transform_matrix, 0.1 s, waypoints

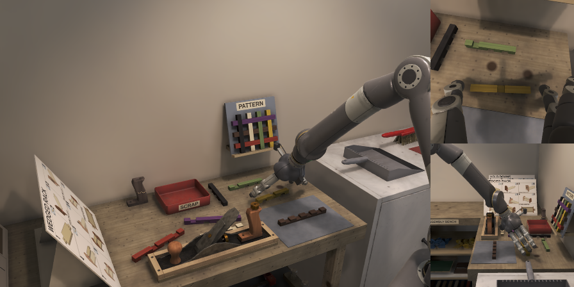R 693 -199 51, 54 -15 -83, -25 -97 1, 152, tips 0 -93 176, 30 125 157, 0 91 178, -30 125 157. Base. Camera -20 894 793, 62 -67 -41, -73 -68 1
matrix: 0.806 -0.248 0.537 0.693 -0.201 -0.969 -0.146 -0.199 0.557 0.009 -0.831 0.051; gripper: 0.152; thumb: 0.000 -0.093 0.176; index: 0.030 0.125 0.157; middle: 0.000 0.091 0.178; ring: -0.030 0.125 0.157
base: 0.000 0.000 0.000

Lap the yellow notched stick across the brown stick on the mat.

matrix: 0.803 -0.245 0.544 0.692 -0.193 -0.969 -0.151 -0.197 0.564 0.016 -0.825 0.024; middle: 0.000 0.090 0.177
base: 0.000 0.000 0.001
